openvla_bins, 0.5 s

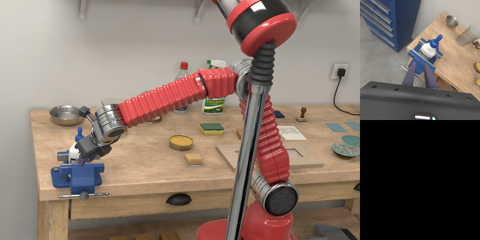R -296 124 1734, -39 44 81, 72 -39 57, 27. Camera 999, 11 -91 -39

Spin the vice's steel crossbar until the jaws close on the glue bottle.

132 141 129 165 78 96 0
